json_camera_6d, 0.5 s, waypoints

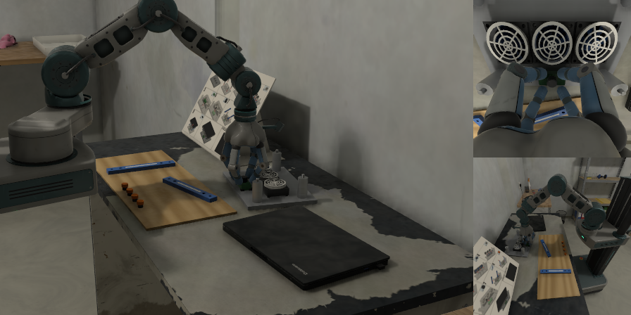R 21 50 1725, -1 95 32, -50 27 -83, 35, tips 0 -27 157, 27 0 157, 0 28 157, -27 0 157. Base. Camera 641, 1 -95 -32
{"arm": {"position": [0.021, 0.050, 1.725], "rotation": [0.868, 0.169, -0.467, -0.496, 0.269, -0.826], "gripper": 0.035, "thumb": [0.000, -0.027, 0.157], "index": [0.027, 0.000, 0.157], "middle": [0.000, 0.028, 0.157], "ring": [-0.027, 0.000, 0.157]}, "base": [0.000, 0.000, 0.000]}

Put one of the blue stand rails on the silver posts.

{"arm": {"position": [0.021, 0.030, 1.719], "rotation": [0.868, 0.168, -0.467, -0.496, 0.270, -0.825], "gripper": 0.036, "thumb": [0.000, -0.027, 0.157], "index": [0.028, 0.000, 0.158], "middle": [0.000, 0.028, 0.158], "ring": [-0.027, 0.000, 0.158]}, "base": [0.000, 0.000, 0.000]}
